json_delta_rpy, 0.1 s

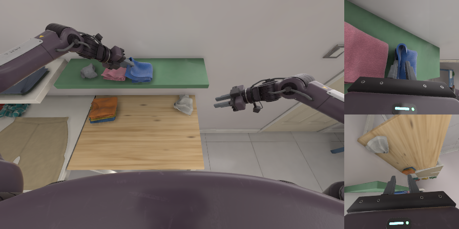R 503 -225 339, 25 70 -67, -94 34 0, 32. L 691 219 411, 47 -50 -73, -1 -83 56, 20. Base. Head 0 58. Camera 126 -1 836, 53 0 -85, 0 -100 0

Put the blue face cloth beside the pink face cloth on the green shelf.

{"left": {"position": {"x": -3.9, "y": 3.8, "z": 6.9}}}
